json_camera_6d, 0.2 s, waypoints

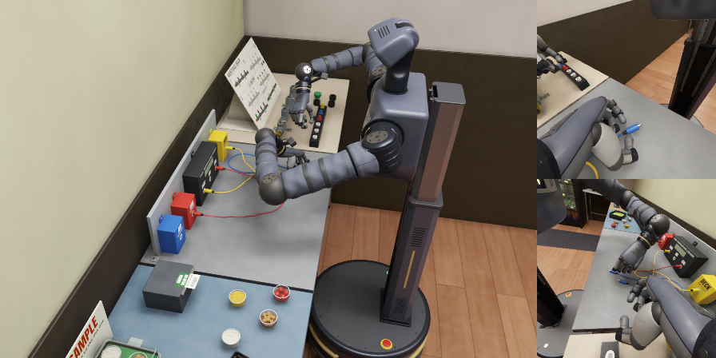R 162 -209 1923, 34 86 37, -56 51 -66, 14, tips 17 26 107, 17 68 107, 6 44 74, -10 40 66, -21 39 60. L 123 -13 1805, 29 90 32, -64 43 -63, 14, tips 18 -27 107, 18 -67 108, 7 -43 74, -10 -40 66, -21 -39 60. Base. Camera 1985, 0 -79 -61
{"right": {"position": [0.162, -0.209, 1.923], "rotation": [0.757, -0.016, -0.654, -0.557, 0.507, -0.658], "gripper": 0.014, "thumb": [0.017, 0.026, 0.107], "index": [0.017, 0.068, 0.107], "middle": [0.006, 0.044, 0.074], "ring": [-0.010, 0.040, 0.066], "little": [-0.021, 0.039, 0.060]}, "left": {"position": [0.123, -0.013, 1.805], "rotation": [0.710, 0.025, -0.704, -0.643, 0.433, -0.632], "gripper": 0.014, "thumb": [0.018, -0.027, 0.107], "index": [0.018, -0.067, 0.108], "middle": [0.007, -0.043, 0.074], "ring": [-0.010, -0.040, 0.066], "little": [-0.021, -0.039, 0.060]}, "base": [0.000, 0.000, 0.000]}

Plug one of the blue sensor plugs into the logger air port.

{"right": {"position": [0.162, -0.209, 1.923], "rotation": [0.757, -0.016, -0.654, -0.557, 0.507, -0.658], "gripper": 0.014, "thumb": [0.017, 0.027, 0.106], "index": [0.017, 0.068, 0.107], "middle": [0.006, 0.044, 0.074], "ring": [-0.010, 0.040, 0.066], "little": [-0.020, 0.039, 0.060]}, "left": {"position": [0.128, -0.009, 1.804], "rotation": [0.745, 0.001, -0.668, -0.588, 0.474, -0.655], "gripper": 0.014, "thumb": [0.018, -0.027, 0.107], "index": [0.018, -0.067, 0.108], "middle": [0.007, -0.043, 0.074], "ring": [-0.010, -0.040, 0.066], "little": [-0.021, -0.039, 0.060]}, "base": [0.000, 0.000, 0.000]}
